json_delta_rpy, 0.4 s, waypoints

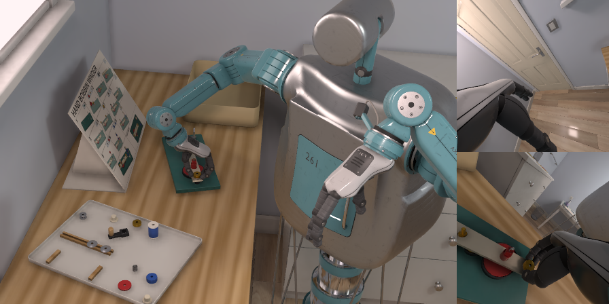R 129 -477 52, 0 0 -100, -76 65 0, 18, tips 14 30 124, 24 64 125, 6 64 125. L 426 266 504, 0 0 -100, -100 0 0, 96, tips 15 12 123, 21 -106 124, 4 -106 125. Base. Camera 1133 767 1188, -56 -62 -55, -76 65 5

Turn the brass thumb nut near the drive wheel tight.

{"right": {"position": {"x": 0.0, "y": 0.8, "z": 0.7}, "rotation": {"roll": 0.2, "pitch": -0.1, "yaw": -56.4}, "grip": 0.03, "thumb": {"thumb_x": 1.9, "thumb_y": 11.2, "thumb_z": -2.9}, "index": {"index_x": -0.7, "index_y": -5.5, "index_z": -1.0}, "middle": {"middle_x": -0.4, "middle_y": -6.0, "middle_z": -2.2}}, "left": {"position": {"x": 0.1, "y": 0.4, "z": -0.1}}}
